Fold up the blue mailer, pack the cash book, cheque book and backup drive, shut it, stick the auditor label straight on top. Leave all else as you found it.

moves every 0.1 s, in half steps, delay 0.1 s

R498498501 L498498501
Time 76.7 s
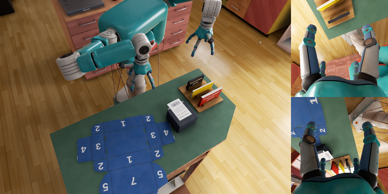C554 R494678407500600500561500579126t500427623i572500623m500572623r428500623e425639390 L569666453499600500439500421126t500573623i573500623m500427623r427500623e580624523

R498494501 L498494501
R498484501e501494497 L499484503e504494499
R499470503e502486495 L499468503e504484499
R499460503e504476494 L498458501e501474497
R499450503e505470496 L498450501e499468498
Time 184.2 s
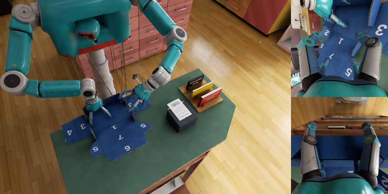C554 R434727389502600498596498473126t500427623i571500623m500574623r426500622e362659383 L478698384426561471494537593094t500554623i554500623m500446623r446500623e539663468

Rr505500502 L504514463484490558500
Rr505500502 L497528461483490555500
L496524476488494534500
Rm500496502 L499508490496498512500
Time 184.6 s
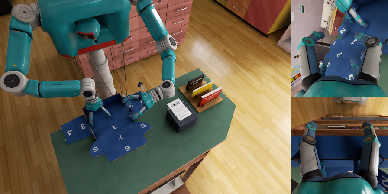C554 R434727389502600498596497472126t500427623i573500623m500574623r426500622e362659383 L479701377411523460471541587094t500553623i554500623m500446623r446500623e528677470

Rr506500503
Rm500495502
L500502500502500499500
L500512500515500507500
L499520503526500514500
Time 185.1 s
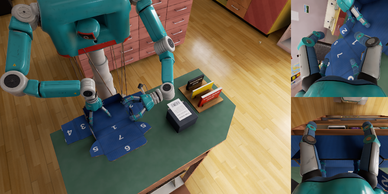C554 R434727389502600497596497472126t500427623i573500623m500573623r426500623e362659383 L479701376411521460470539587094t500553623i554500623m500446623r446500623e526679469

Rr506500502 L491512511515500507500
L485498524497500497500
Rm500495502r507500502 L482494534485500493500e523518543
L479496537482500489500e522520545
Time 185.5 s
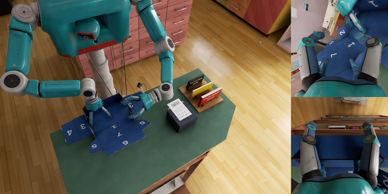C554 R434727389502600497596497473126t500427623i573500623m500573623r427500623e362659383 L476703380410520461469533589094t500553623i554500623m500446623r448500623e526680471

Rm500494502 L479500537482500489500r497500499e515522543
L478504535484500491500
Rr507500503 L478510535484500491500r494500499
L478514535484500491500
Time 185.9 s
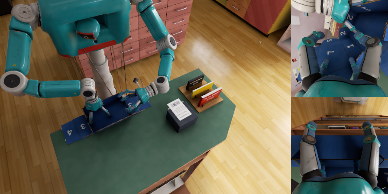C554 R434727389502600497596497472126t500427623i573500623m500573623r427500623e362659383 L472702387412522457472548583094t500553623i554500623m500446623r451500623e530684480

L477520538487500494500r491500499
Rr508500503 L477524538492500496500r490500499
L481524532492502494500r488500499
L486524522487502492500r487500499
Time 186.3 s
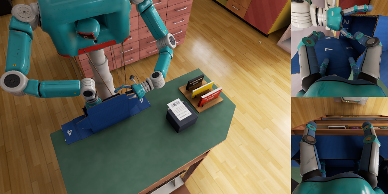C554 R434727389502600497596497472126t500427623i573500623m500573623r427500623e362659383 L468703395414522455475559577094t500553623i554500623m500446623r453500623e530688488

Rm500493502 L489524517484500491500r486500499
L490524514487500492500r485500498
Rm500493503 L487522505495502498500r485500498
L483520495503502501500t500501500
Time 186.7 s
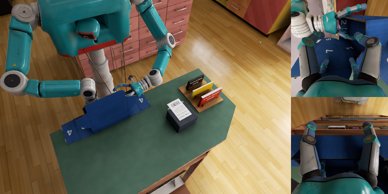C554 R434727389502600497596498472126t500427623i573500623m500573622r427500623e362659383 L466705398416522451480571567092t500551623i554500623m500446623r449500624e530690493

L482520491t500503500r486500497
R497510499r509500503 L487520492t500504500
R495492504 Lr486500497
R494470506 L493520498t500504499
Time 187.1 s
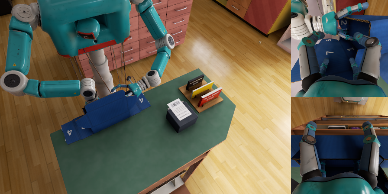C554 R434727389502600497596498472126t500427623i573500623m500573623r428500623e362659383 L464705396415523452481572567093t500552623i554500623m500446623r448500624e529691491

R497442503r505500502
R499424498m500503499r496500499 Lr485500497
R501418497m500505498r493500498
R501424497m500505498
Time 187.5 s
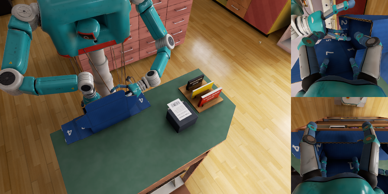C554 R433714389500600499596500472126t500428623i572500623m500569625r432500625e361654381 L464705396415523452481571567093t500553623i554500623m500446623r447500624e529691490

R501452497 Lt500504500
R499482498r498500499 Lr485500497
hold
Lt500504500
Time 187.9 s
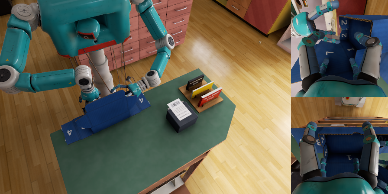C554 R433706389500600500596500472126t500428623i572500623m500572623r428500624e361649379 L464705396415523452481571567094t500553623i554500623m500446623r447500624e529691490

Lr484500497
hold
Lr484500496
hold
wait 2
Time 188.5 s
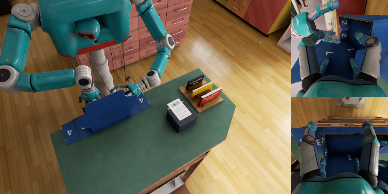C554 R433706389500600500596500472126t500428623i572500623m500572623r427500623e361649379 L463705395415523452481571567094t500554624i554500623m500446623r447500623e529691490

Lr484500497
Re498518505 Lt500504499
Re498538511 Lr483500497
R500498500e499546515
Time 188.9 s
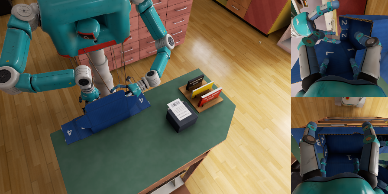C554 R433706389500600500596500473126t500428623i572500623m500572623r427500623e361650379 L463705395415523452481571567094t500554623i554500623m500446623r447500623e528691490

Re501538515
hold
hold
R475492483497506484500t500501500i499500500m500499500r502500500
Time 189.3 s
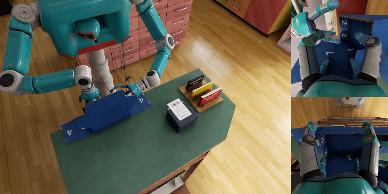C554 R433706389500600500596500473126t500428623i572500623m500572623r427500623e361657382 L463704395415522452481571567094t500554623i554500623m500446623r446500623e528691490

R447484470496512470500t500510500i490500500m500490500r510500500
R433482464496514463500t500512500i489500500m500489500r512500500 Lt500504499
R437480465496514463500t500510499i490500499m500490499r511500499
R439480464496514465500t500507499i490500499m500490499r510500499
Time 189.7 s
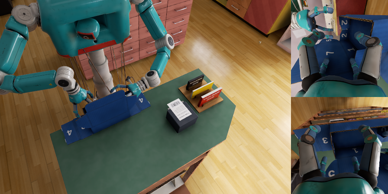C554 R423703383521598496591479465110t500438624i562500624m500562624r438500624e343657384 L463704395415523452481571567094t500554623i554500623m500446623r446500624e528691490

R437482465496514465500t500506500i489500500m500489500r511500500
R437484465496514463500t500505500i489500500m500488500r511500500
R438488467496514463500t500506500i495500500m500495500r505500500
R444510479496514465500t500507500i495500500m500495500r504500500 Lr484500496
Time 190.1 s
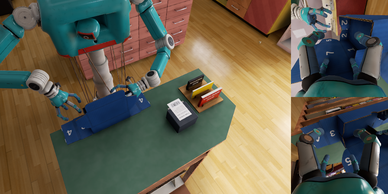C554 R410699375546588489578454457090t500446623i550500623m500550623r450500623e317653394 L463704395415522452481571567094t500553623i554500623m500446623r446500624e528691490

R448534490496514465500t500501500i498500500m500498500
R451548498495514466500t500505501i484500499m500484499r516500499
R451554498495512466500t500501500i499500500m500499500r501500500
R451556500496512465500t500503500i497500500m500497500r503500500
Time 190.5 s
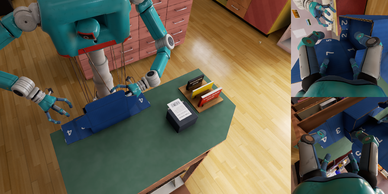C554 R399706373565574481559435452077t500451624i542500623m500541623r459500623e300651409 L463704395415522452481571567094t500553623i554500623m500446623r447500623e528691490

R455556499497512467500i506500500m500506500r494500500
R476562498497510480500t500502500 Lt500505500
R499566496
R508544497
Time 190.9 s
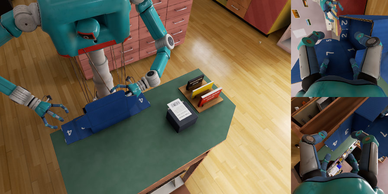C554 R391720373576560474542425450079t500453623i546500623m500545623r454500623e294654419 L463704395415522452481571567094t500554623i554500623m500446623r446500623e528691490

hold
hold
hold
hold
R522500465
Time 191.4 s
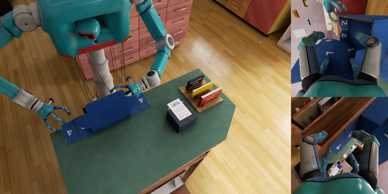C554 R392723373576560474542425450079t500453623i547500623m500546623r454500623e296658419 L463704395415522452481571567094t500554623i554500623m500446623r446500623e528691490

R537498436 Lt500504499
R531478449500498500500
R513460483501498504500
R516444497503498516500
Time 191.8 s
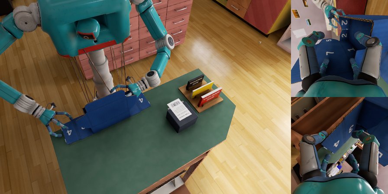C554 R397722364576560474543425450079t500453623i547500623m500546623r454500623e301660413 L463704395415522452481571567095t500554623i554500623m500446623r447500623e528691490

R531442498509496531500 Lr484500497
R546444499514488542500
R551452506518480545500
R532468508512484530500t500501499
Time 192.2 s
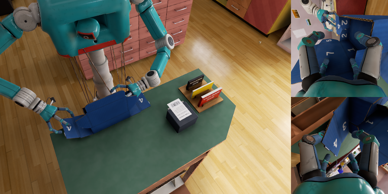C554 R403711364563575482559438448080t500453623i547500623m500546623r454500623e305655405 L463704395415522452481571567095t500554623i554500623m500446623r446500623e528691490

R510488503506494511500 Lt500503500
L499522504
R500500500
hold
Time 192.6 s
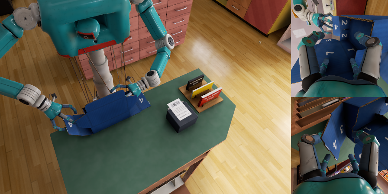C554 R407707366554584490570449449079t500454623i547500623m500546623r454500623e311653398 L463704396415523452481571567094t500554623i554500623m500446623r446500623e528691490

hold
R529484511510484511500 Lt500503499
R557470525519468523500t500500501
R572466530524464519500
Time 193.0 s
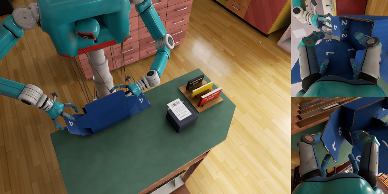C554 R411705368550587498576455453080t500453622i547500623m500546623r454500623e314653396 L463704396415523452481571567094t500553623i554500623m500446623r446500623e528691490

R571472533525464506500 Lr485500497
R566480537521472493500 Lr484500497
R556484534516482484500t500503500
R506486506514492478500t500502500i498500500m500498500r503500500 Lt500503500
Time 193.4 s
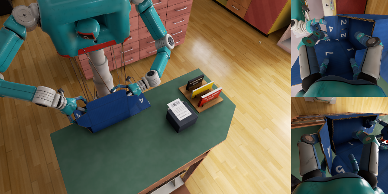C554 R424700375545586523587464466083t500450623i547500623m500546623r450500623e331655387 L464704395416523451481572567095t500555623i554500623m500446623r447500623e529691490

R447488470513498476500t500506500i492500500m500492500r512500500
R403498445511500477500t500509500i486500499m500486499r520500499
R388508439510500480500t500511499i485500498m500485498r518500498 Lt500503500
R391526449507500485500t500498499i507500500m500507500r495500500
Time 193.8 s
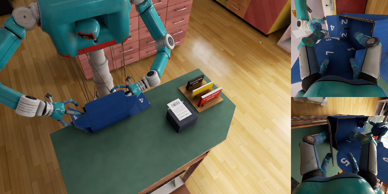C554 R412699369557576532581454465066t500457623i537500623m500537623r462500622e323656392 L463705395415523452481571567094t500553623i554500623m500446623r447500624e528691490

R400538463505500490500t500494500
R436528480502500495500
Lr483500496
R499500498500500500500
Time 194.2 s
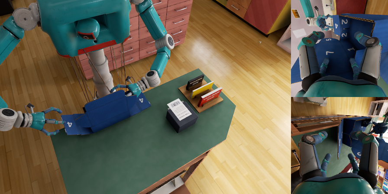C554 R395705362562570534578449463078t500453623i545500623m500545623r455500623e314658398 L463705395415522452481571567094t500554623i554500623m500446623r447500624e528691490

hold
hold
R493508498
R482526496500502500500 Lt500504499
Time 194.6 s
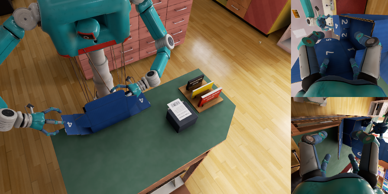C554 R395705362562570534578449463079t500453623i547500623m500546623r454500623e314658398 L463705396415522452481571567094t500554623i554500623m500446623r447500624e528691490

R473538495
R468542494500502500500
R487540487
R514540478 Lt500504499r483500496
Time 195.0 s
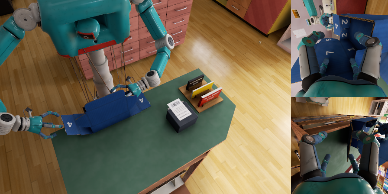C554 R389713361563570533577449462079t500453623i547500623m500546623r454500623e313660400 L463705396415522452481571567094t500553623i554500623m500446623r447500623e528691490

R538526474
R547506477e542506475
R551480489
R556458504
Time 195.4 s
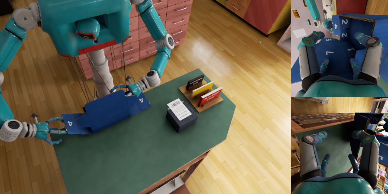C554 R397717357563570534577449462079t500453623i547500623m500546623r454500623e321664397 L463704396415522452480571567094t500553623i554500623m500446623r446500623e528691490

R562450521
R570452531
R569464535
R565476535
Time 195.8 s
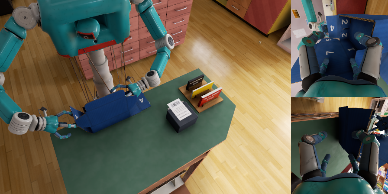C554 R411707361563571533577449462078t500453623i546500623m500545623r454500623e325662394 L463704395415522452480571567094t500554623i554500623m500446623r446500623e528691490

R558492533m500503501 Lt500503500
R550504527500500500500m500504501
R543514521i503500501m500505501 Lt500501500
R538520519i504500501m500506500 Lt500499500r480500497
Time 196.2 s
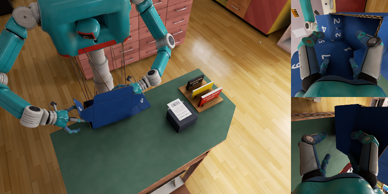C554 R420706366563570532577449461077t500453623i544500623m500544623r454500623e328663392 L465704396417523450480573566098t500557623i554500623m500446623r449500622e529690491

R532524519i504500501e520510495
R536528519i505500501m500508500 Lt500498501r480500497
R536524517i506500501m500510501 Lt500498501
R536526519i507500501m500511501 Lt500498500r480500497
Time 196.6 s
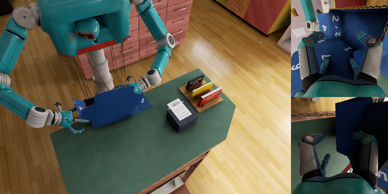C554 R423710368564570533576449461074t500453623i544500622m500541622r454500623e330665392 L465704396417524449480573565096t500556623i554500623m500446623r447500622e530690492

R531518517m500513501 Lt500498500r480500498
R515508506i502500500m500509500 Lr492500499
Ri498500500m500500499 Lr511500502
R494498502m500496500 Lr516500503
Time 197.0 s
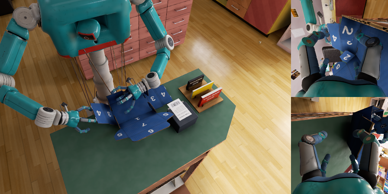C554 R428714370563570533577449461086t500453623i549500623m500552624r454500623e334668392 L463708396415523452480570569094t500554623i554500623m500446623r429500621e528692491

Rm500495500 Lr514500502
Lr508500501
Rm500498500
R497496503
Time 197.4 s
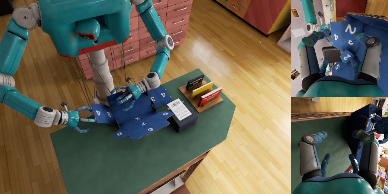C554 R428714370563571533577449462081t500453623i548500624m500548623r454500623e334667392 L463707396415522453480570569094t500554623i554500623m500446623r445500623e527692491

hold
hold
R496498499t500499500i501500500m500501500r498500501 L500494500
R478492491t500491500i509500500m500510500r490500501 L500472500
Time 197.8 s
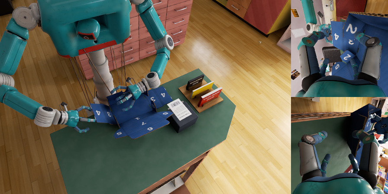C554 R428713370563571533577449462080t500453623i548500624m500547623r453500623e333667392 L463707396415522453480570569094t500554623i554500623m500446623r446500623e527692491

R460482482t500483500i517500500m500518500r482500500 L501450504
R459454480t500479500i523500499m500524499r477500499 L513442508e535476503
R468426488t500485500i517500499m500517499r483500499 L528448514501500496500e542468506
R484420508 L540466518512500479500
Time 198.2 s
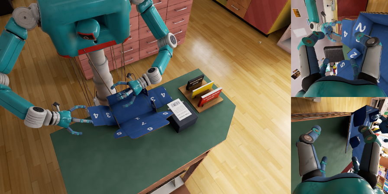C554 R420707367563571533577449462120t500433624i567500624m500567624r433500624e329664392 L465698397415523453480570569094t500554623i554500623m500446623r446500623e532688490

R497430527t500496500 L547484520522502459500
R509444537498500505500 L553492520527502448500
R524456538496500512500 L553494518528502448500
R542472541491500518500 L553494518528500448500
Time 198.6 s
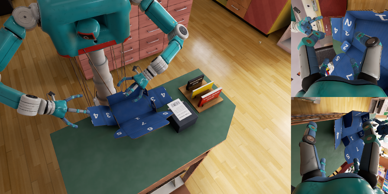C554 R421693372561573532578451462126t500427623i573500623m500573623r427500623e324657391 L476696401426554460501561579094t500554623i554500623m500446623r446500623e546673488

R554486545487500524500 L553496518528500448500
R558492546486502526500 L553502518528500448500
R560492545485502529500 L551510518528502448500
R560492545485502529500 L550516517528502448500
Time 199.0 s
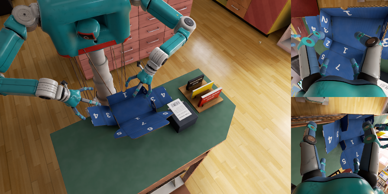C554 R432691381547585524586463465126t500427623i573500623m500573623r427500623e334653385 L488697405454585475521538590094t500554623i554500623m500446623r446500623e552656480

R560494545486502528500 L548520517528502448500
R556506546488502525500 L548522517528500448500
R552516547487500524500 L546528516527500450500
R548524547488500521500 L527552512517500469500
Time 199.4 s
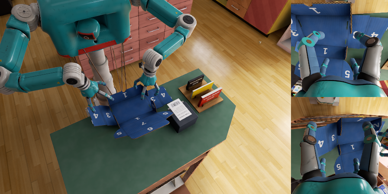C554 R444692391529595515592477467126t500427623i573500623m500573623r427500623e354649380 L500702408490599495531508595094t500554623i554500623m500446623r446500623e549647470

R549528549488502521500 L508578506
R549528549489502523500e597494511 L501588504
R549528549489500523500 L499582503500502500500
R548530547488500521500 L498560501
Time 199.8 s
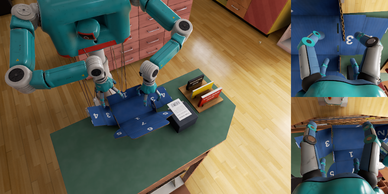C554 R455698401512599506594491468126t500427623i573500623m500573623r427500623e375649380 L503719410500600500532500595094t500554623i554500623m500446623r446500623e545652467

R544528546488502519500 L496542501
R527514529491502511500 L498528501
L499522503
L499518503
